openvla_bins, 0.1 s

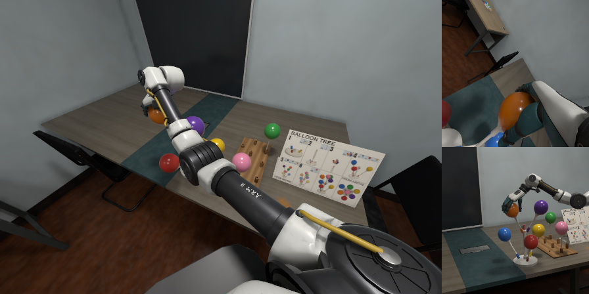R -280 -141 664, -4 49 87, -98 -19 7, 96, tips 15 -11 123, 21 104 124, 4 105 125, -13 106 121, -28 104 102. Base. Camera 750, 1 -72 -69

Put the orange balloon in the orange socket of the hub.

128 125 122 128 128 128 255 128 128 128 128 128 128 128 128 128 128 128 128 128 128 128 128 128 128
